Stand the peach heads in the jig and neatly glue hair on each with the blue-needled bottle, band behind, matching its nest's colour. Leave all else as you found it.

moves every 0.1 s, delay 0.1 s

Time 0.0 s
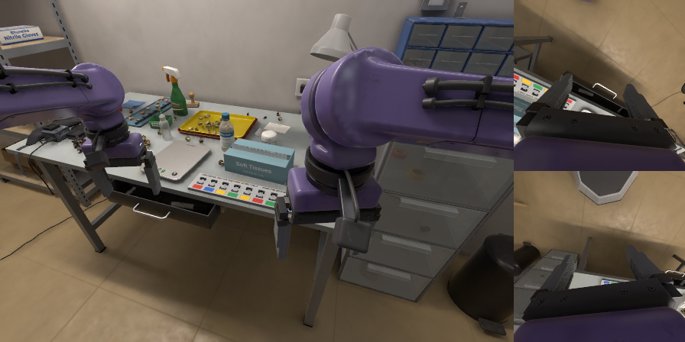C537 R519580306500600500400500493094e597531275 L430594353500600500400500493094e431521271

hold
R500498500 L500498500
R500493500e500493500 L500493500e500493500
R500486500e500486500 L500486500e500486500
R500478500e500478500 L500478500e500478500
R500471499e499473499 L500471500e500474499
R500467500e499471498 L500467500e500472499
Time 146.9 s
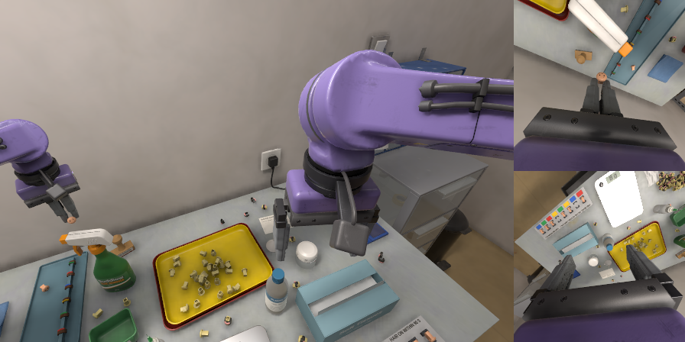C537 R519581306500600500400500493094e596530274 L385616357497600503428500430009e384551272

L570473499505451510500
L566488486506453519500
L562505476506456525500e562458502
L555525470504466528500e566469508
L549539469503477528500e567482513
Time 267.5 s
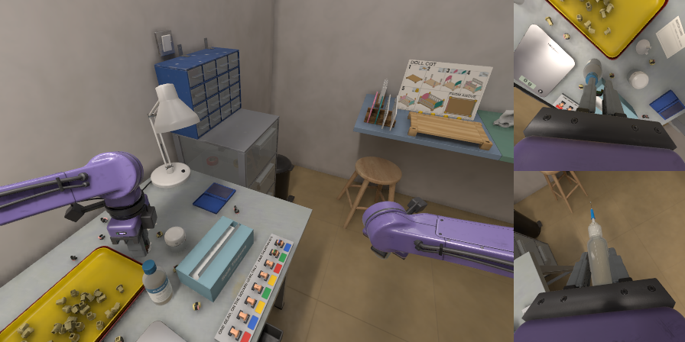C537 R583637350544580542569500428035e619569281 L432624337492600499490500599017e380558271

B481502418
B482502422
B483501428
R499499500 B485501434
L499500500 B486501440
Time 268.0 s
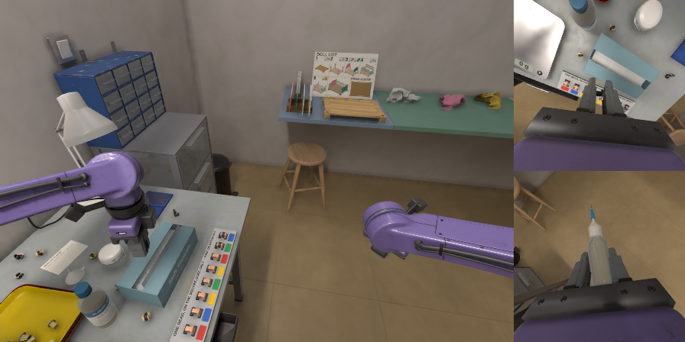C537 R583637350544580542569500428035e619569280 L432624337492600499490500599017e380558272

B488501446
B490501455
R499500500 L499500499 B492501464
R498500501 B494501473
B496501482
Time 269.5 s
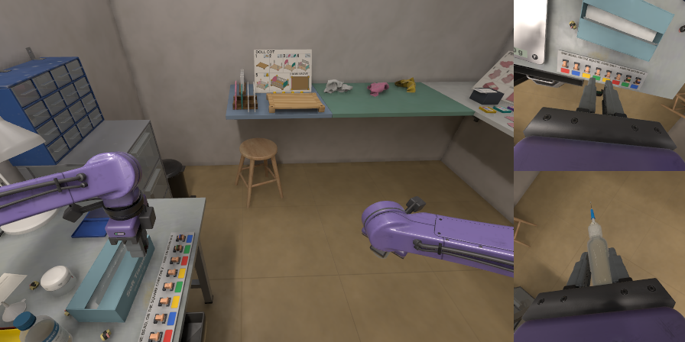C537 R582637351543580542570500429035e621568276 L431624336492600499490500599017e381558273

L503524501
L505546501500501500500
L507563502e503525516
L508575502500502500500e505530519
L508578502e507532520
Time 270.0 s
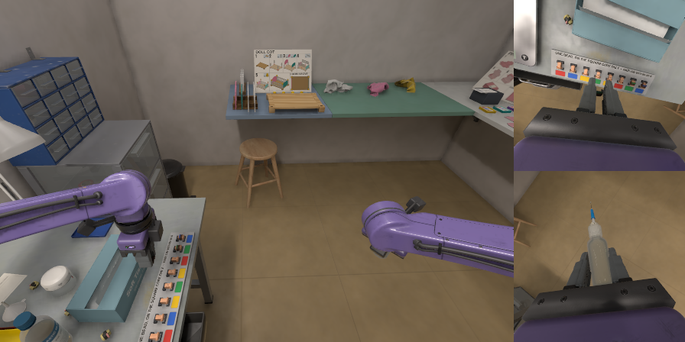C537 R582637351543580542570500429035e620568276 L433638337492600499490500600017e382561276

L507568502501502500500e508529518
L506553502
L504532501
L502516500
hold
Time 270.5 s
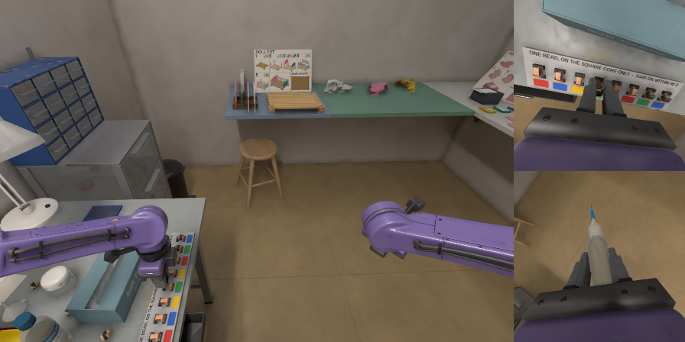C537 R582637351543580542570500428035e621568276 L435660337492600499492500600017e385572283

hold
hold
L500505500500497500500
L499509499500494500500
L499511499
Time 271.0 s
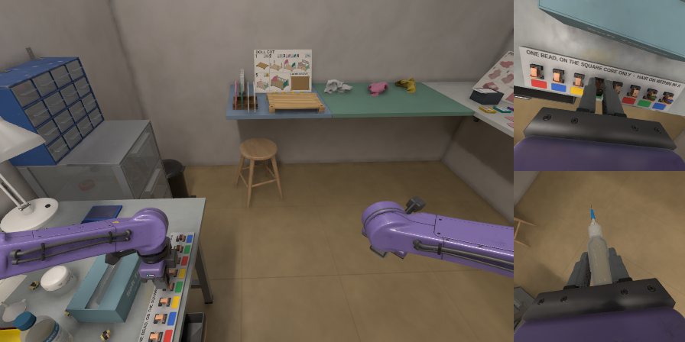C537 R582637351543580542570500428035e621568276 L435662338492600500491500600017e385572283

L499510499
L500509500
L501507500
L501508500
L501508500
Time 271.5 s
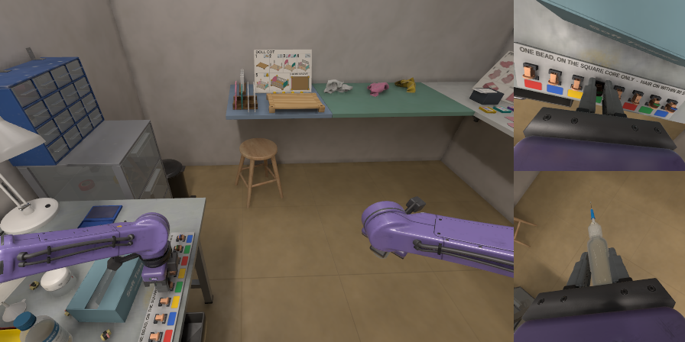C537 R582637351543580542570500428035e621568276 L435666337492600499487500599017e386574284

hold
hold
hold
hold
L500501501500500500500
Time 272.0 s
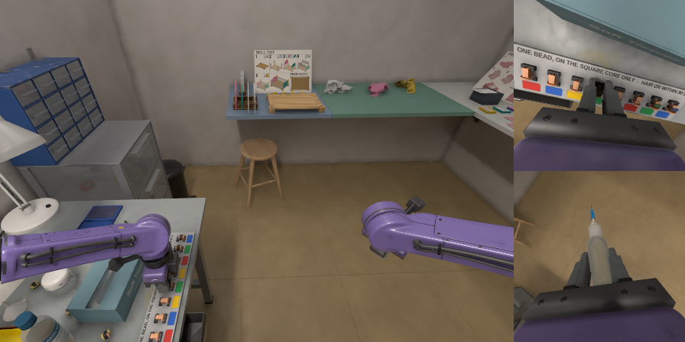C537 R582637351543580542570500428035e620569277 L435666338492600500487499599017e386574285

hold
hold
hold
L500500500
hold
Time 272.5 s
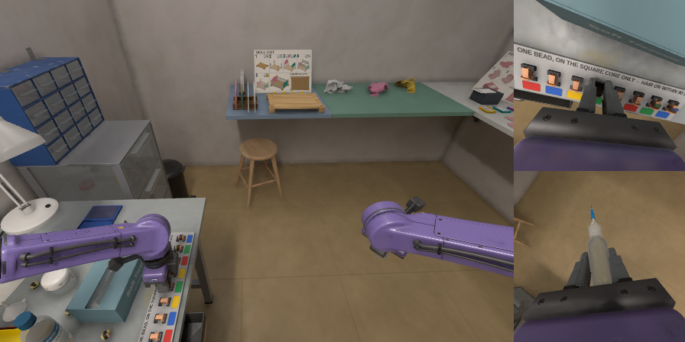C537 R582637351543580542570500428035e620569277 L435666338491600499487499599017e386574285

hold
hold
hold
hold
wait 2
L500500500500500500510
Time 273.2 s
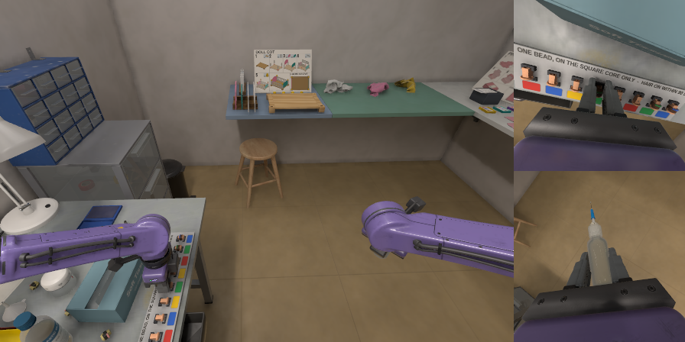C537 R582637351543580542570500428035e621568276 L435666337491600500487499599017e386574285

hold
hold
hold
hold
L500497500
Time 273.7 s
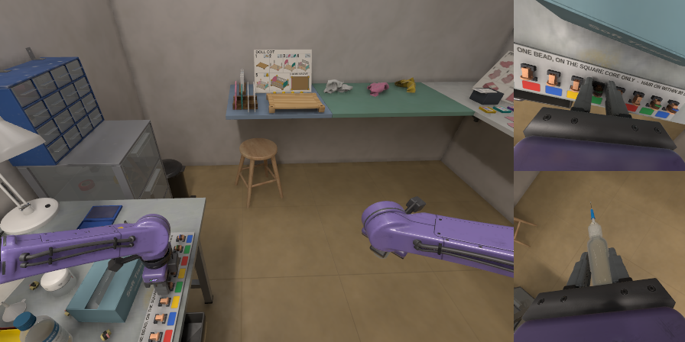C537 R582637351543580542570500428035e621568276 L435666337491600500487499599027e386574285

L501494500
L501489500499499500500
L501483500
L500476500
L500468499500500500500
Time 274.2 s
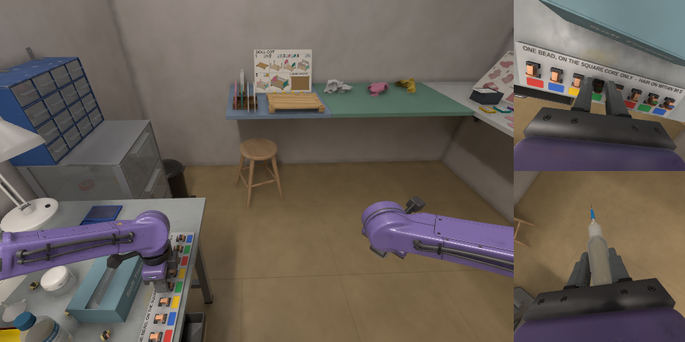C537 R582637351543580542570500428035e621568276 L435663337492600499486500599027e386573284

L500453500e494481489
L500438500e494476486
L500425500e495471484
L500421500e497469484
L500430499
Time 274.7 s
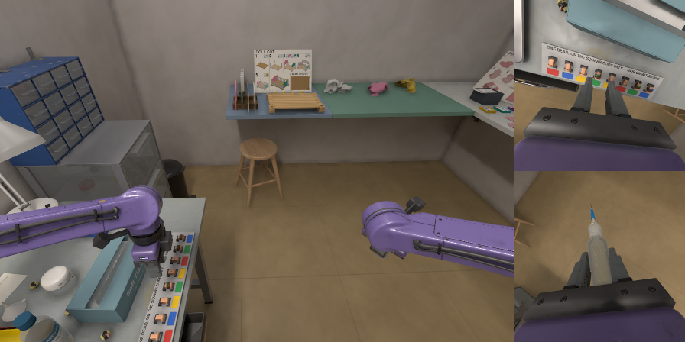C537 R582637351544580542570500428035e621568276 L435642338492600499486499599027e384565280

L500445499
L500465499
hold
hold
hold
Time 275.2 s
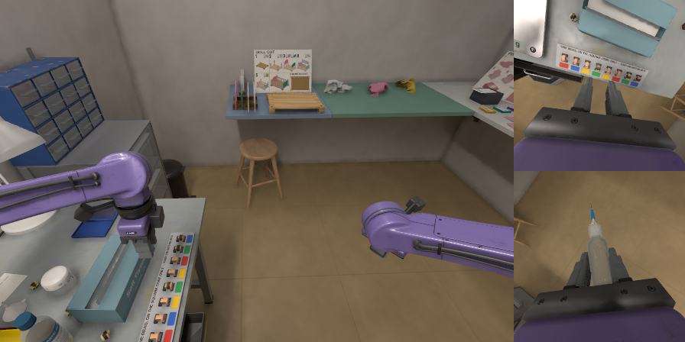C537 R582637351543580542570500428035e620569277 L435624337492600499487500599027e384556276

hold
hold
B501500504
B503500511
B505500521
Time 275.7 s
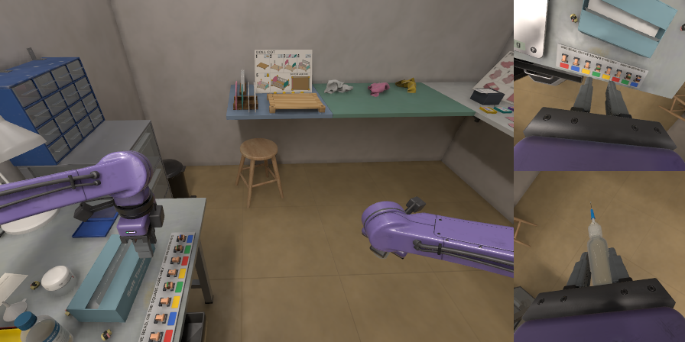C537 R582637351543580542570500428035e621569276 L435624337491600499486500599027e385556277

R498500501 B507500531
B509500540
L498500500 B512501549
B514501556
R499500501 B515501563
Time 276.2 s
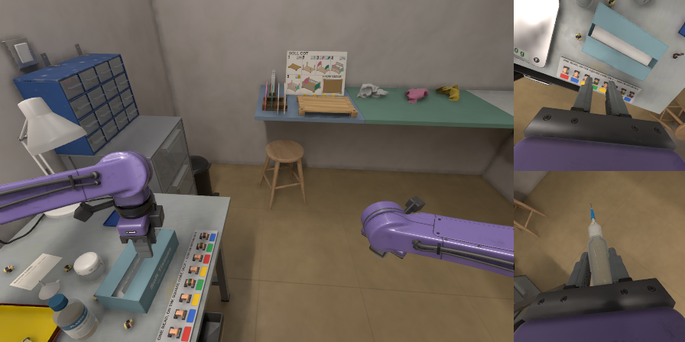C537 R582637351543580542570500429035e621568274 L435624337491600499486500599027e386556278

B516501568
R499499500 L499500499 B518501575
B520501579
B520502583
B521502587
